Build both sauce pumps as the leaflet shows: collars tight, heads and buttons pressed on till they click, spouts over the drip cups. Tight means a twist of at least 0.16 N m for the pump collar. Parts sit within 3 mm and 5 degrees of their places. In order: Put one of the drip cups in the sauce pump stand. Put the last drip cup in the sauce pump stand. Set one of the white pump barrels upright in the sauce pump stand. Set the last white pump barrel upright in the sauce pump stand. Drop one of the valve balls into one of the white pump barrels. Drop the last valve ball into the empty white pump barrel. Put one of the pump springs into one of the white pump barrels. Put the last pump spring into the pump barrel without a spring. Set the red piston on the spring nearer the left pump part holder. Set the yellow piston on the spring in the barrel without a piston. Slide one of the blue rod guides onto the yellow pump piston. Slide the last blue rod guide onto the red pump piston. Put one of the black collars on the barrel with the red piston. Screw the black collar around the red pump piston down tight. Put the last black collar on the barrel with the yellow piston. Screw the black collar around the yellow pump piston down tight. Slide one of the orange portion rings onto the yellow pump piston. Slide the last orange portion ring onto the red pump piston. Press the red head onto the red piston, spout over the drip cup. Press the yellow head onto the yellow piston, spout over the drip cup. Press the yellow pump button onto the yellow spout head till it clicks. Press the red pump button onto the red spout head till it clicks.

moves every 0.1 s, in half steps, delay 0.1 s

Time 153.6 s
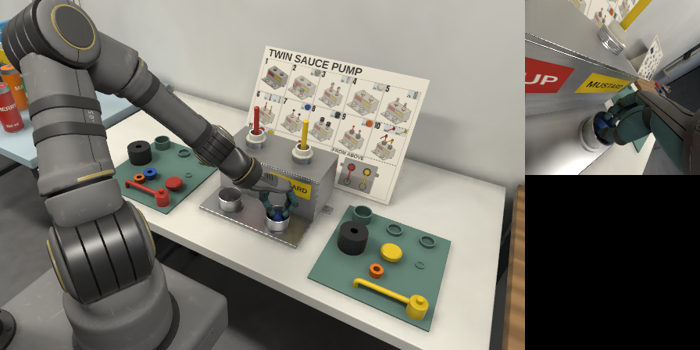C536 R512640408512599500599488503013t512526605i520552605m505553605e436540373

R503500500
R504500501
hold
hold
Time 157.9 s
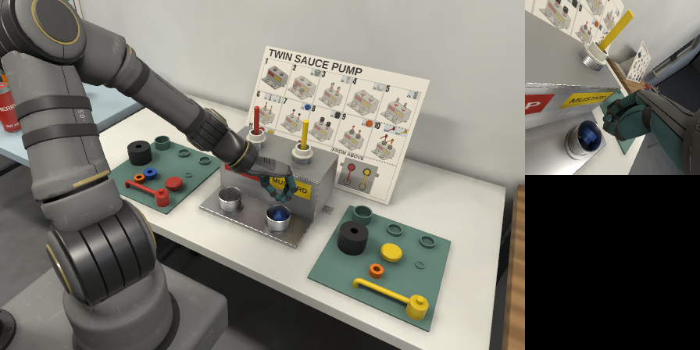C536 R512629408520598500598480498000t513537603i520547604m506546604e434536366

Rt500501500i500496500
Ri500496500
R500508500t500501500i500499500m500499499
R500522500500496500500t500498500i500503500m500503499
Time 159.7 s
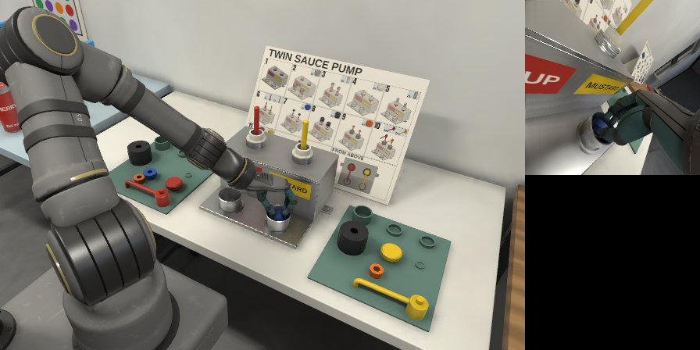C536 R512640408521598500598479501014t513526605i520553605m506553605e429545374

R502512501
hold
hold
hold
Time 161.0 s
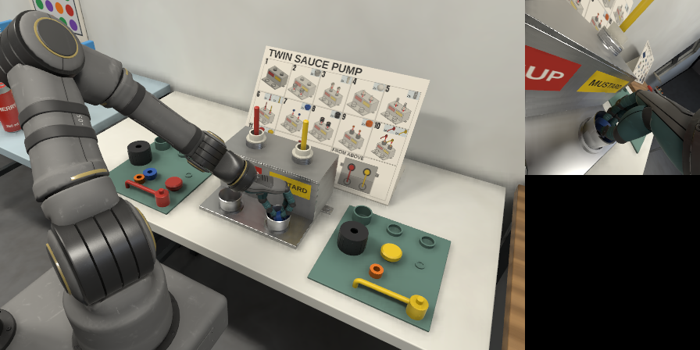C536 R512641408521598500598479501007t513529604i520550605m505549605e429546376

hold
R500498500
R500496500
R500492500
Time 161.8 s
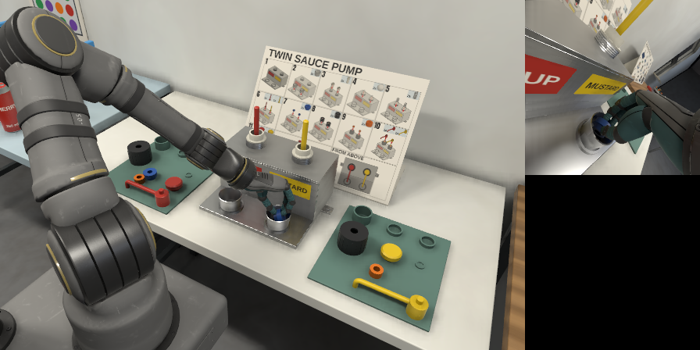C536 R512639408521598500598479501007t513530604i520550605m506549606e429545374

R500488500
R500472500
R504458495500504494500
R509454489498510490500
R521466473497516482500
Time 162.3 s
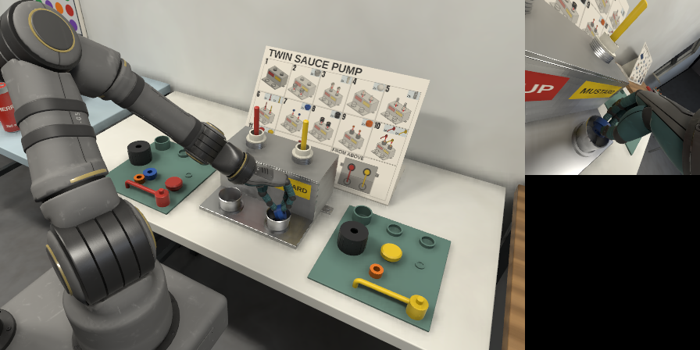C536 R512635408522598500598478501007t513530604i520550605m506549606e430541371

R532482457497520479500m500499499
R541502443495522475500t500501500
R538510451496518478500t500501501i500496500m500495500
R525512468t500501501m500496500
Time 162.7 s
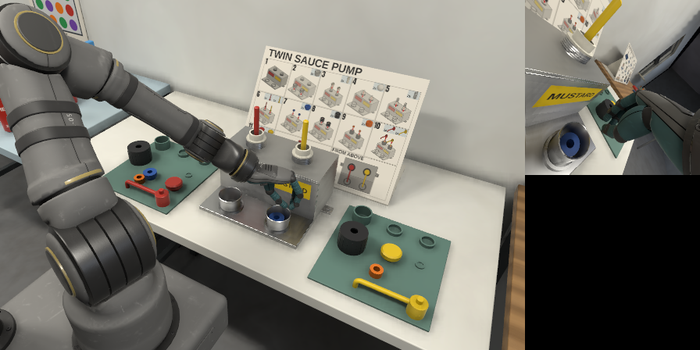C536 R517631402533594496594467491002t513533603i520549605m505547605e426544372

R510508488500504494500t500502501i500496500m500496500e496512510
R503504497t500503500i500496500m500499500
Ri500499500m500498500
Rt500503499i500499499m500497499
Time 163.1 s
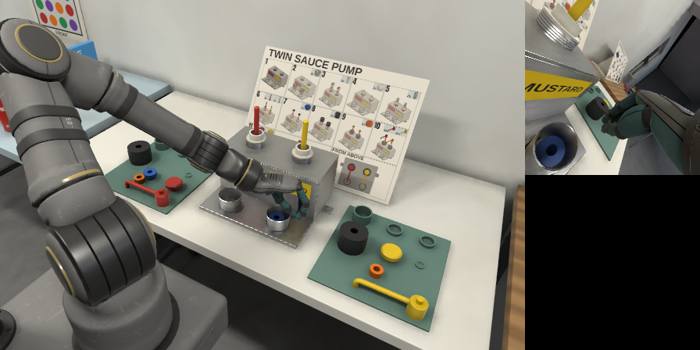C536 R520632398538592493591461487000t513534605i520544605m506543605e424548375

Rt500503499i500499499
R497504503493492499500t500498500i501504501m500503501
R496504507481480497500t500483501i502516502m501518502
R492504512473470495500t500472501i502528501m501530501
R491504513468466494500t500471499i501526499m499524499
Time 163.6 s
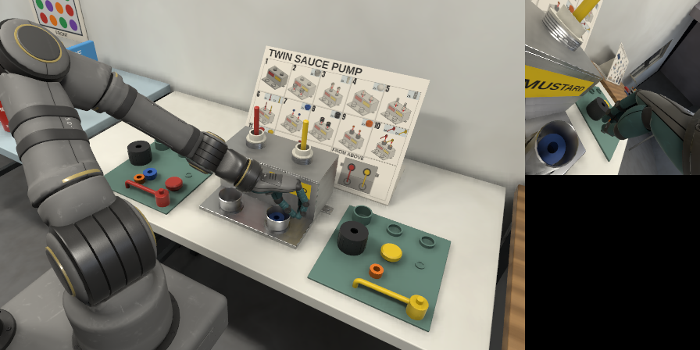C536 R520632398539592491592460493005t513531605i521549606m506548606e423549375

R490506512468466494500i498518499m499518498
R490506512468466494500i498508499
R490506512470466495500
R490506512469466497500
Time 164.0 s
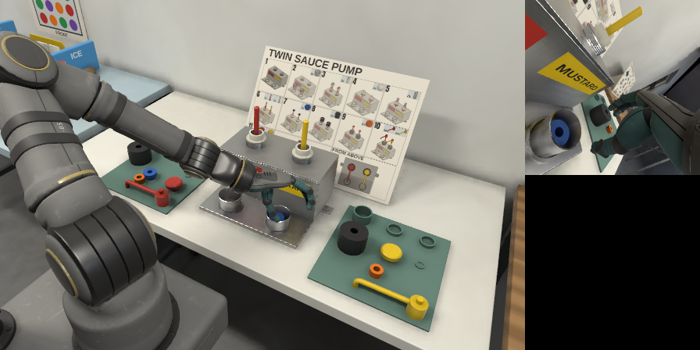C536 R518632400545588483589458519059t513503604i520576606m506575606e418553375

R490506512469466497500
R492506512468466494500
R491506511468466494500
R491506511468466494500
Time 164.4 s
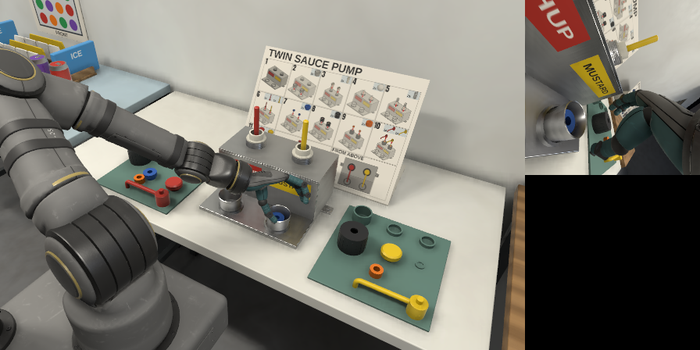C536 R516633402552582477581461544062t513502604i520576605m506576605e413557374

R490506512468466494500
R490506512468466494500
R490506512470466495500
R491506511469468497500e446620474
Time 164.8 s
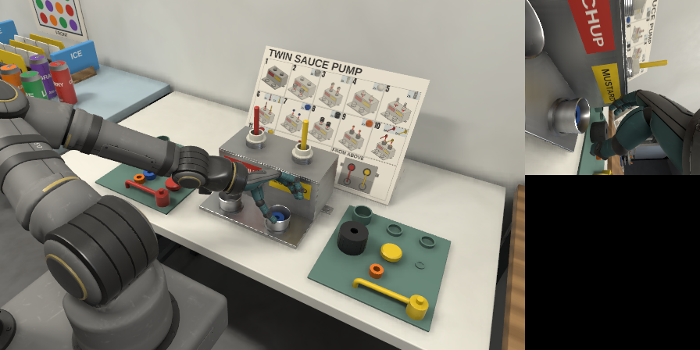C536 R515633404561575473568469567062t513502604i520576605m506576605e406568372

R491506511470466495500e457630470
R491506511468466494500e472614471
R490506512468466494500e482596471
R490506512467466495500
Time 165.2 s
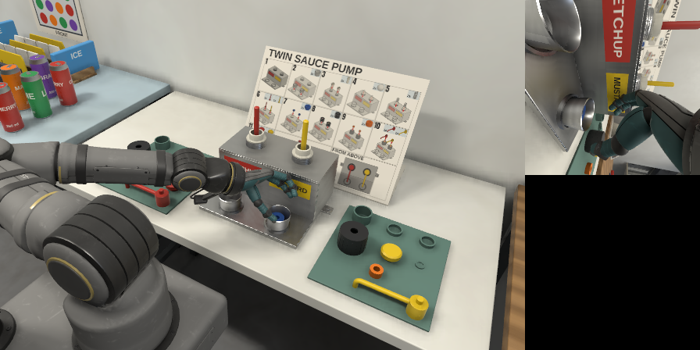C536 R513634405569567473552481584062t513502604i520576605m506576605e398588367

R488506511471468496500
R488508514474472496500
R490508512483480498500
R495506509490490499500
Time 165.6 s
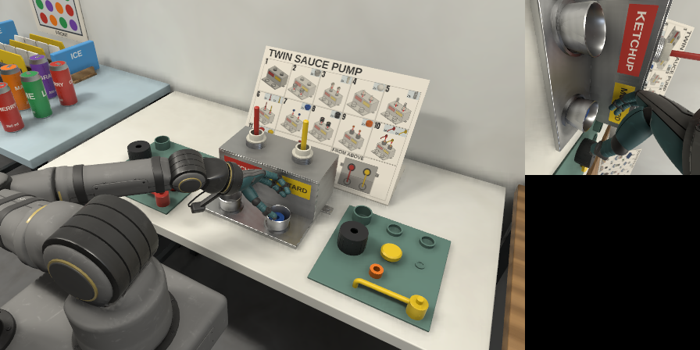C536 R511634407576560475534496594062t513502604i520576605m506576605e397600363

hold
hold
R501518498
R501536498e502522494
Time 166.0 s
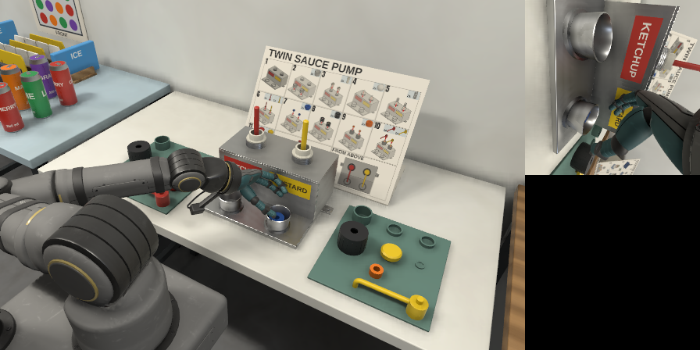C536 R510634409577559476530500595062t513502604i520576605m506576605e397601363

R501548498501500498500e502528491
R503548500e504530493
R502542501
R502532501
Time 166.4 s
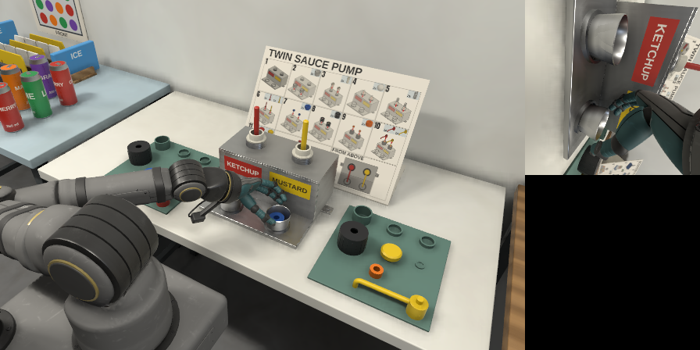C536 R511641408578558476530500595062t513502604i520576605m506576605e397605362

R500520500
hold
hold
hold
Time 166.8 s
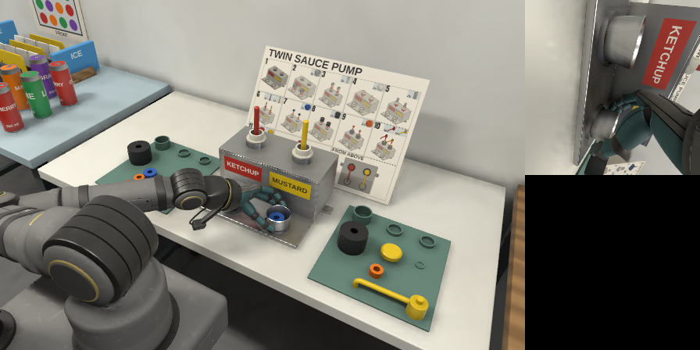C536 R511645408578558476530499595062t513502604i520576605m506576605e398607362

Rt500505501i500498500m500497500
Rt500507501i500496500m500495500
Ri500496500m500495500
Rt500504500i500495500m500495500
Ri500495500m500495500
